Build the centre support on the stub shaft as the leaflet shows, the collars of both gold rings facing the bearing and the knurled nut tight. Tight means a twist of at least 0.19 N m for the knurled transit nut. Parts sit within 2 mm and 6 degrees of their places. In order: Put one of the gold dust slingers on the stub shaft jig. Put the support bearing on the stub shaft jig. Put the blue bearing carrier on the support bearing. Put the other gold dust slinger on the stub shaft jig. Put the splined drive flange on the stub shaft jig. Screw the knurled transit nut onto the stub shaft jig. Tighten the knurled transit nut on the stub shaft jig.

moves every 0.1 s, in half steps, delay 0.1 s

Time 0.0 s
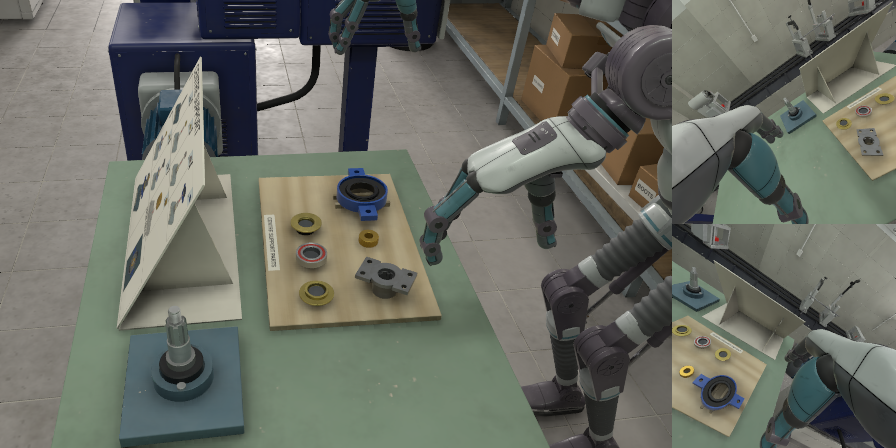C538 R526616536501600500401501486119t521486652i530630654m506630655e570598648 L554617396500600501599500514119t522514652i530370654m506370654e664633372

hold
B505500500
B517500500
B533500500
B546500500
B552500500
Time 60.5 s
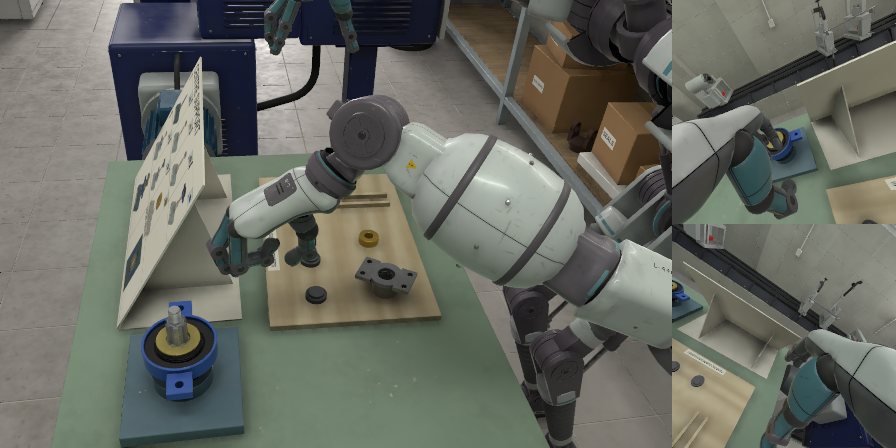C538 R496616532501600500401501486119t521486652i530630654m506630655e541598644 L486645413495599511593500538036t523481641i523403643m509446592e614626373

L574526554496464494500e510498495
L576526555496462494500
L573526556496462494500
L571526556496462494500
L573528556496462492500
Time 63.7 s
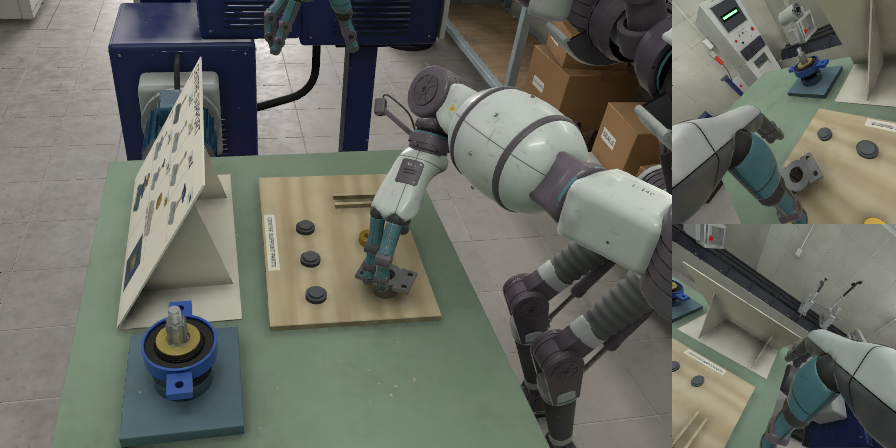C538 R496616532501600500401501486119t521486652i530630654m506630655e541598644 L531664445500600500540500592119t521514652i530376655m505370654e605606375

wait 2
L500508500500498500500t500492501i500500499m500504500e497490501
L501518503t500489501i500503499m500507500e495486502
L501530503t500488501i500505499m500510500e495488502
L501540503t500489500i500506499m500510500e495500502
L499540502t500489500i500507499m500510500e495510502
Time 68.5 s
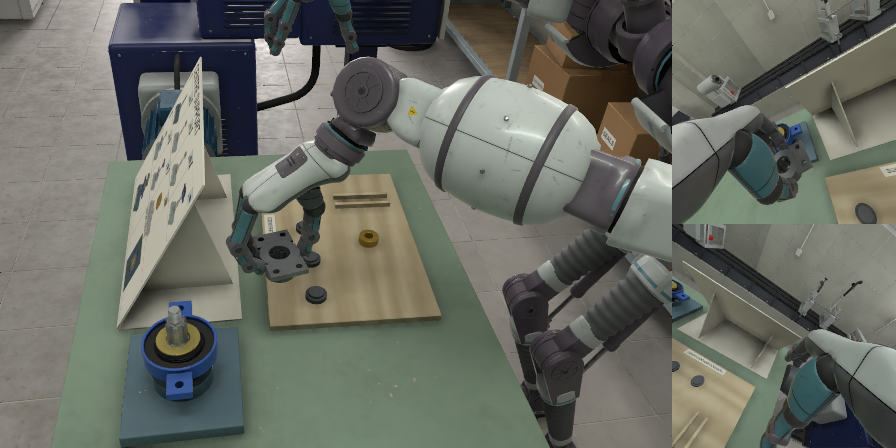C538 R496616532501600500401501486119t521486652i530630654m506630655e541599644 L488640415501600500594499534048t522477653i530409655m506409655e614595371

L438482454499522502500
L425484449501512503500
L417490442e447492528
L418494445
L428498453
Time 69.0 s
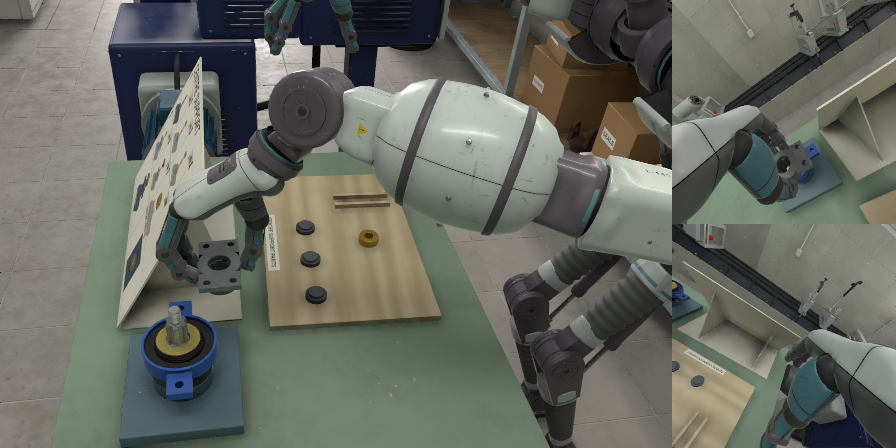C538 R496616532501600500401501486119t521486652i530630654m506630655e541598644 L469635402501600501598499517048t522477653i530409655m506409655e604594376

L454508468
L478514484
L494510494497500503500
hold
L501498503
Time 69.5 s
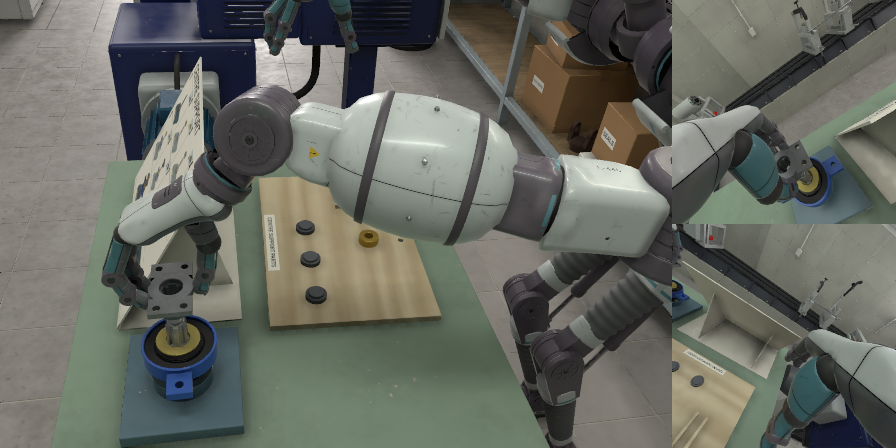C538 R496616532501600500401501486119t521486652i530630654m506630655e541598644 L457638394500600500598500517048t522477653i530409655m506409655e596595381

hold
hold
hold
hold
hold
hold
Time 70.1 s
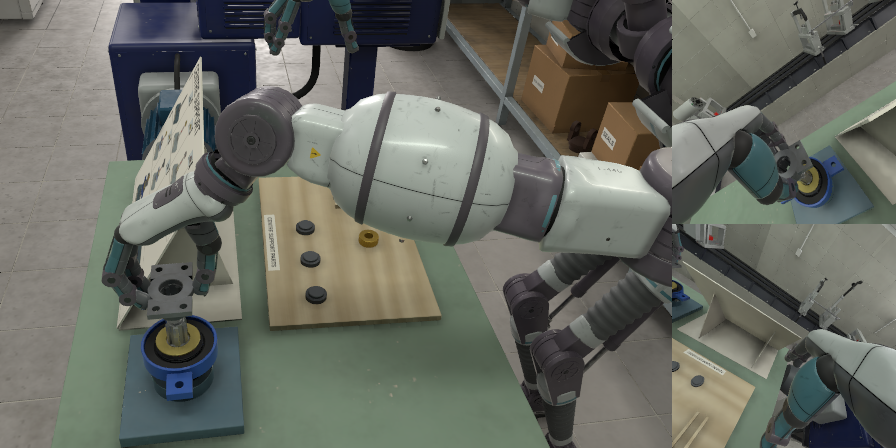C538 R496616532501600500401501486119t521486652i530630654m506630655e541598644 L457638394500600500598500517048t522477653i530409655m506409655e596596381

L501496503
hold
hold
hold
L501502503503500503500
L503510503504500506500
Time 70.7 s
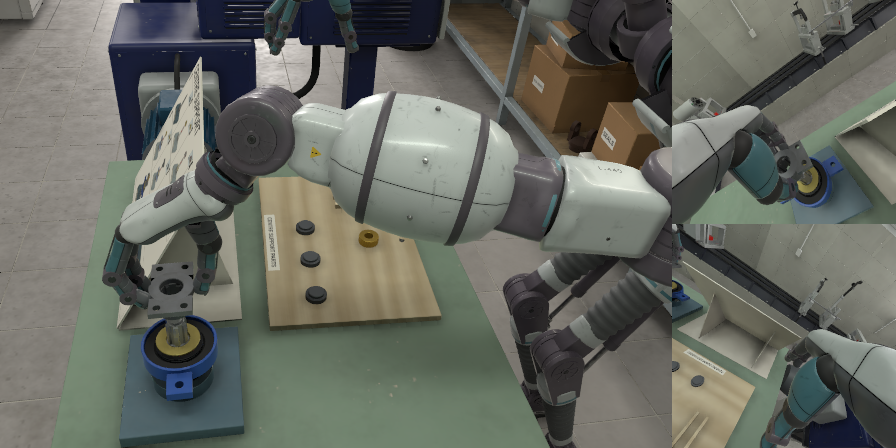C538 R496616532501600500401501486119t521486652i530630654m506630655e541598644 L457638395500600500598500517048t522477653i530409655m506409655e596596381

L504524501
L502532501
L500530500e501508498
L500524500e498504499
L502528501e505508498
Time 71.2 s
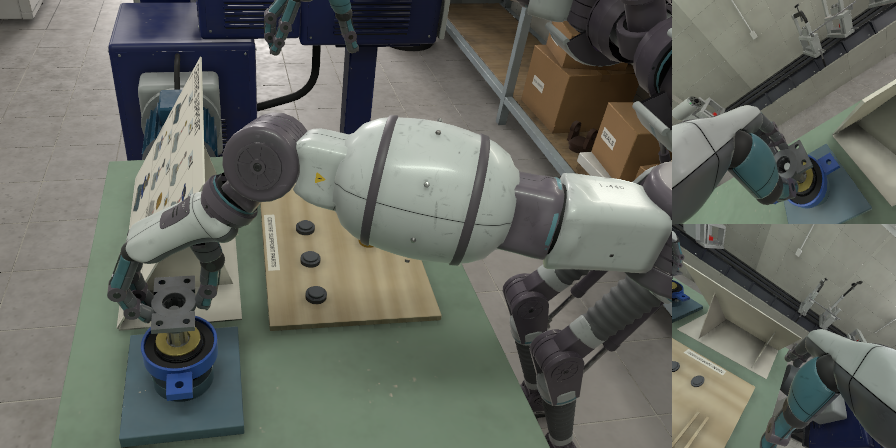C538 R496616532501600500401501486119t521486652i530630654m506630655e541598644 L457645395497600502598502517048t522477653i530409655m506409655e598599380

L502534501e505510498
L502534501
L502520501
L502506501t502482497m501507498
hold
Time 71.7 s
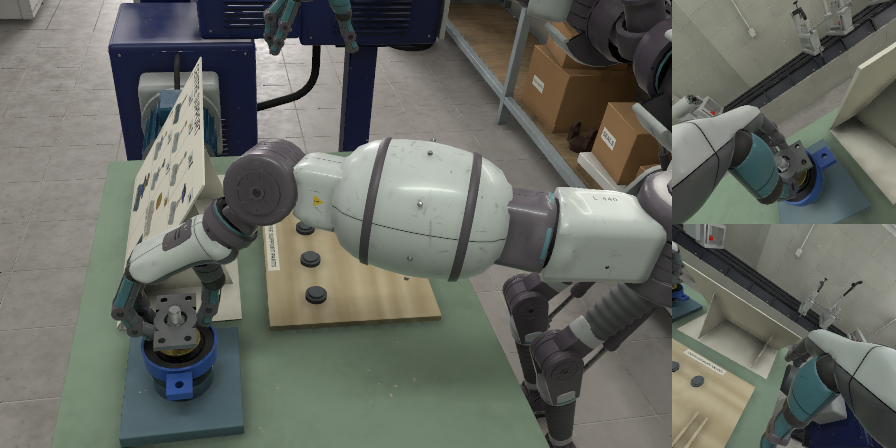C538 R496616532501600500401501486119t521486652i530630654m506630655e541598644 L457653395497600502598502518048t522476653i530408655m506408655e598601379

hold
hold
L500496500
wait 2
L502498501
L502500501t501489498i499509498m500504499
Lt500498500i500502500m500501500
Lt500501500i500499500m500499500
hold
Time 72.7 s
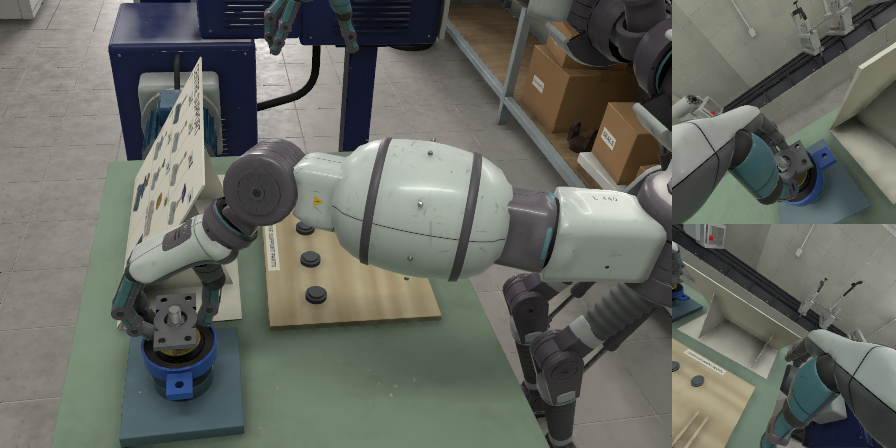C538 R496616532501600500401501486119t521486652i530630654m506630655e541598644 L457653395497600502598502518051t522478654i530407655m506407655e598601379

Lt500501500i500499500m500499500
Lm500499500
Lt500504500i500497500m500496500
Lt500506499i500492499m500492499
Lt500509499i500490499m500491499
Lt499506500i500494500
hold
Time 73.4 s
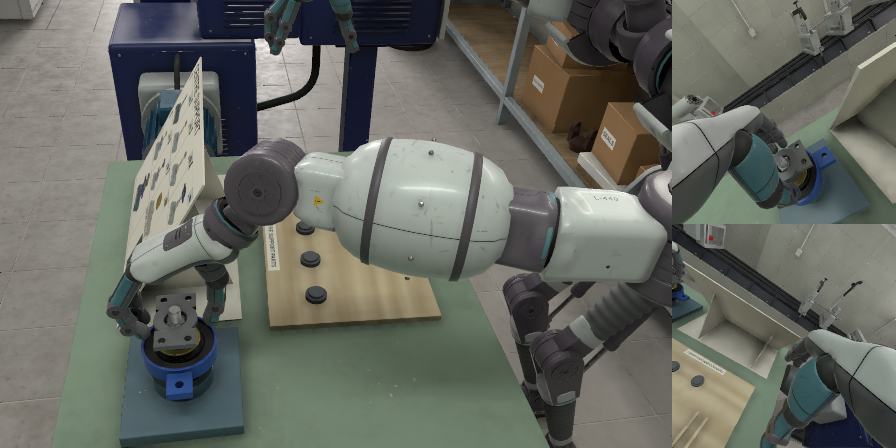C538 R496616532501600500401501486119t521486652i530630654m506630655e541599644 L457653395497600502598502518069t522486653i530397655m506398654e598601379

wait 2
Lt500499500
L500496500m499500500
L500488500
L502474501
L502454501
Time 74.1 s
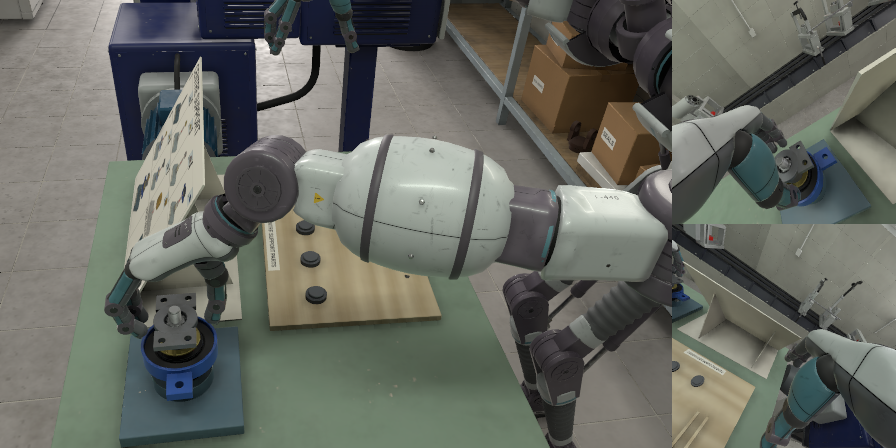C538 R496616532501600500401501486119t521486652i530630654m506630655e541599644 L457651395497600502598502518071t521487653i530396655m505396654e598601379

L516444510
L547458528e537480479
L576480542e558488468
L590498550e568496465
L592512552
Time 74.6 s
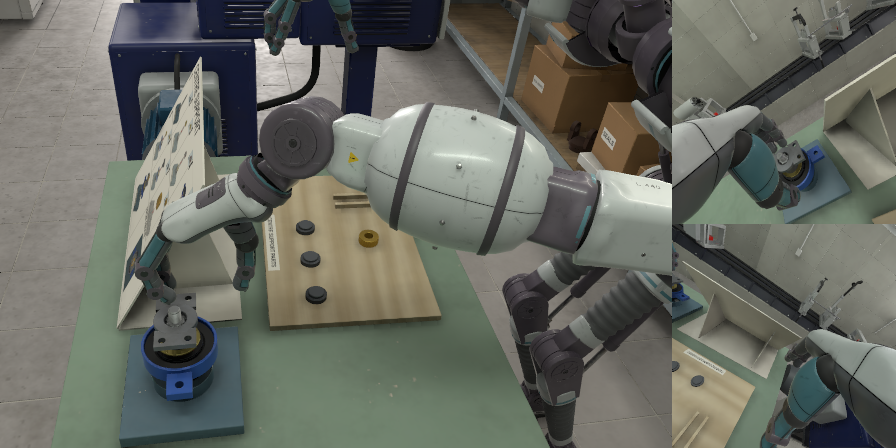C538 R496616532501600500401501486119t521486652i530630654m506630655e540599644 L469641402497600501598503518071t521487653i530396655m505396654e605597375

L587524553
L583534558
L575534568501502496500
L568532578e522504491
L561530584501500496500e510496497
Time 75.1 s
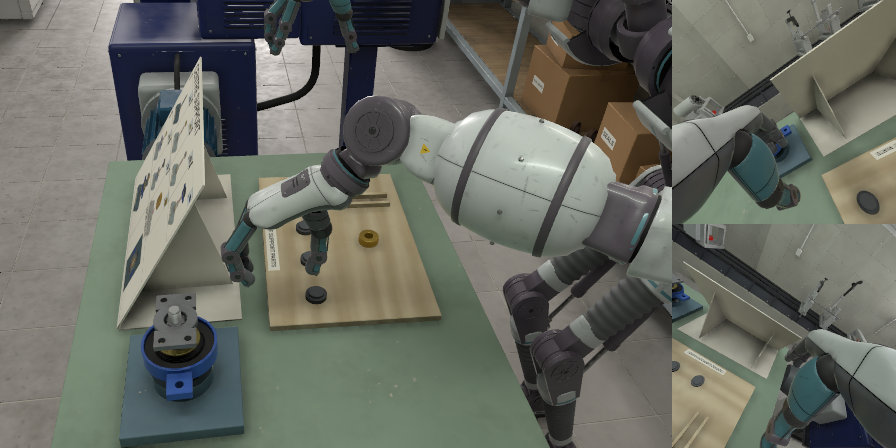C538 R496616532501600500401501486119t521486652i530630654m506630655e541598644 L491648418497600501598503517071t521487653i530396655m505396654e621600368

L558530587
L553524589
L553532589
L548526590
L548526592e471502511
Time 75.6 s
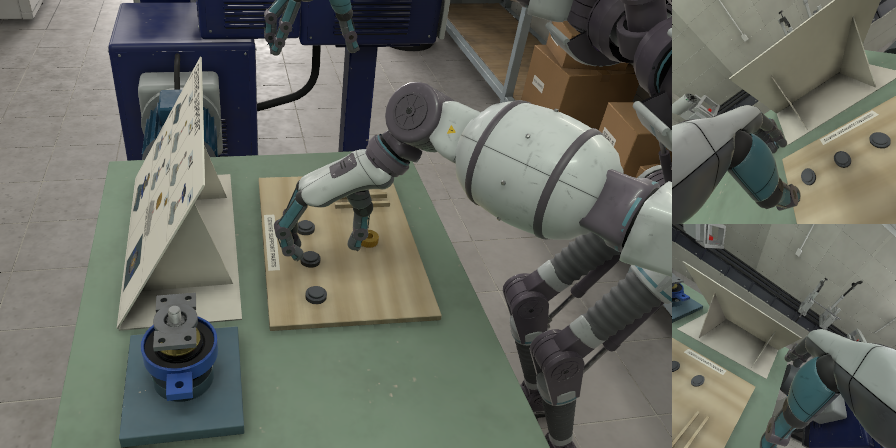C538 R496616532501600500401501486119t521486652i530630654m506630655e541598644 L506656441498600501598502518071t521487653i530396655m505396654e621601368

L550526592499502496500e463496514
L550524592e455500520
L548526590e451506523
L546528585e452508521
L539520574e453504524
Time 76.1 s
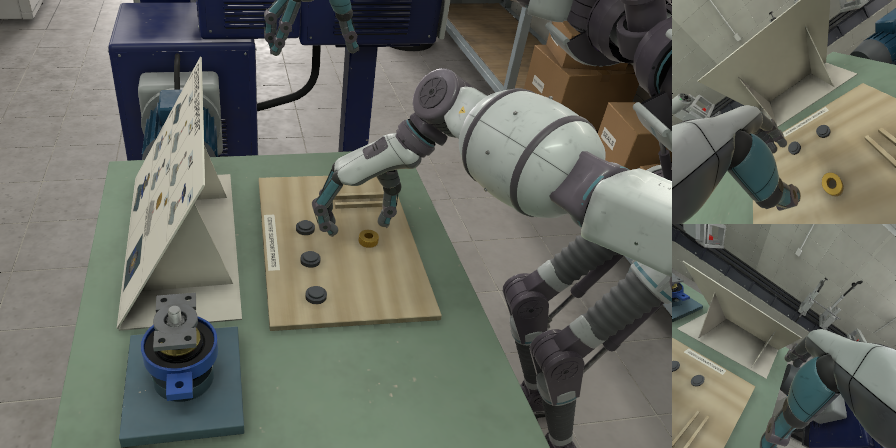C538 R496616532501600500401501486119t521486652i530630654m506630655e541599644 L520663466500600500599500517071t521487653i530396655m505396654e611602372

L531522556
L517522534
L507522515
L501512503
hold
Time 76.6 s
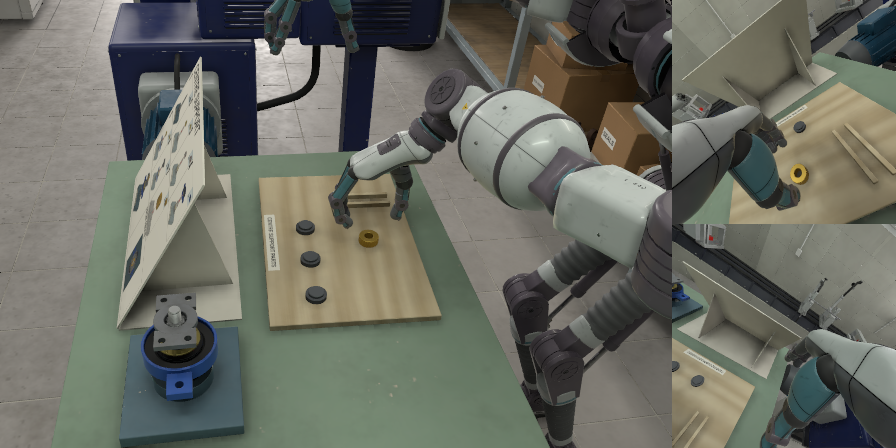C538 R496616532501600500401501486119t521486652i530630654m506630655e541599644 L525669477500600500599500517071t521487653i530396655m505396654e602605377

hold
hold
L500502500
hold
hold
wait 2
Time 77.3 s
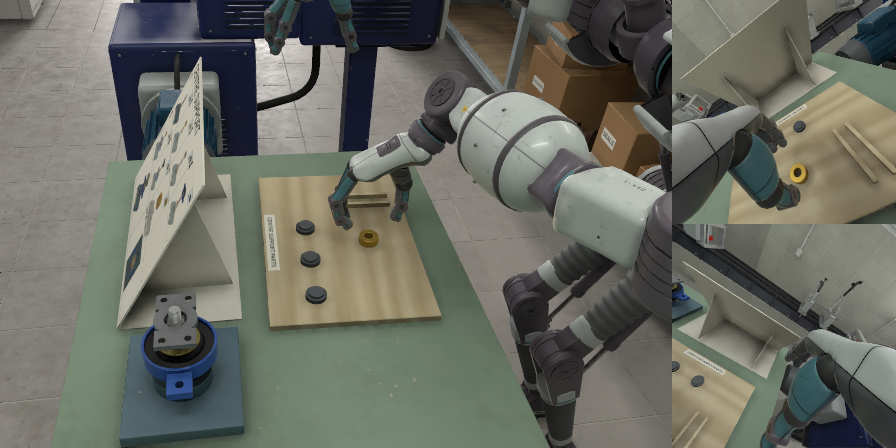C538 R496616532501600500401501486119t521486652i530630654m506630655e541599644 L525669477500600500599500517071t521487653i530396655m505396654e602605377

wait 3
Lt500501500m500501500
Lt500505501i498494501m500511497
Lt500514501i495485500m501531482
Lt500520500i493480499m502541460
Lt500520498i494483497m503533447
Li496491497m502516466
hold
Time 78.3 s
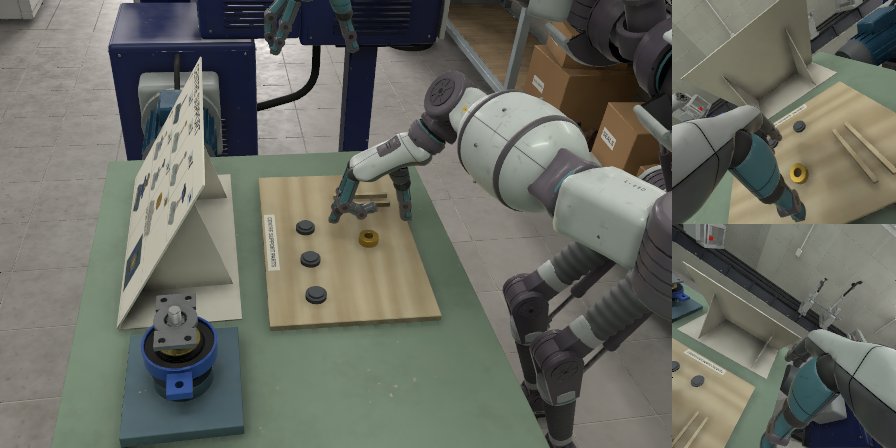C538 R496616532501600500401501486119t521486652i530630654m506630655e541599644 L525669477500600500599500517080t521508653i523374654m508441612e602605377

Lm500501493
hold
hold
hold
hold
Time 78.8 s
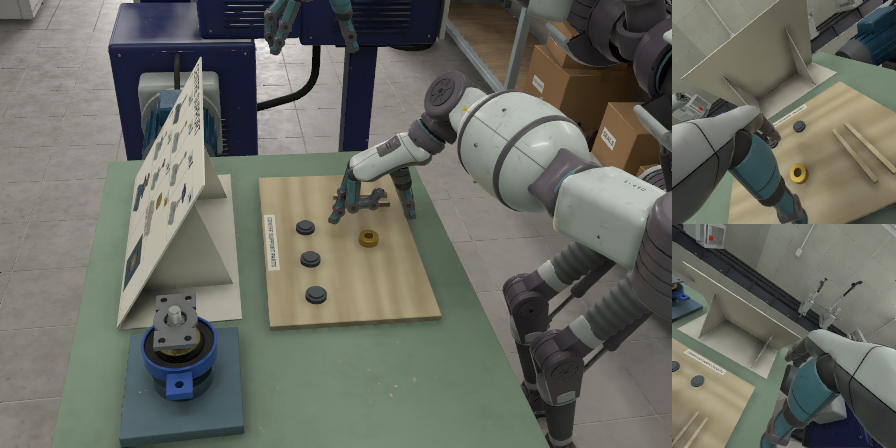C538 R496616532501600500401501486119t521486652i530630654m506630655e541599644 L525669477500600500599500517083t521513652i521376654m508446593e602605377

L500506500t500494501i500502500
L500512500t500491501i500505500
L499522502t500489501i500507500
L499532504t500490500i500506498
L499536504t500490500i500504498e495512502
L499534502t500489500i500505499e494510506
